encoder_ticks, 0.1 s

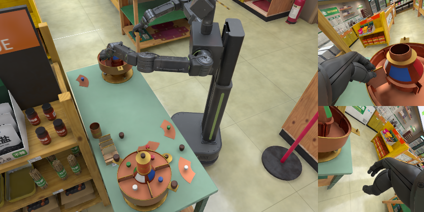R joints 113 77 -118 116 60 -61 59, 511 -361 173, 0 -1 -100, 98 -20 0, 34, tips 12 16 104, 20 62 105, 5 63 106, -8 34 56, -18 32 50. L joints 100 15 -110 66 94 -33 42, 671 -33 192, -2 -32 -95, -94 32 -9, 0, tips 13 -35 104, 21 -44 105, 5 -44 105, -9 -36 47, -19 -35 42. Torso joints 663. Base. Camera 246 1269 1170, 4 -68 -74, -100 -7 1
3330,2923,707,3362,2734,1358,2723,34,12,16,104,20,62,105,5,63,106,-8,34,56,-18,32,50,3181,2213,791,2800,3114,1672,2530,0,13,-35,104,21,-44,105,5,-44,105,-9,-36,47,-19,-35,42,663,0,0,2048

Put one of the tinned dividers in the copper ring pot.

3330,2923,707,3362,2734,1358,2723,34,12,16,104,20,62,106,5,62,106,-8,34,56,-18,33,49,3173,2212,788,2799,3107,1679,2534,0,21,-74,76,14,-21,92,3,-24,91,-9,-36,47,-18,-35,42,663,0,0,2048
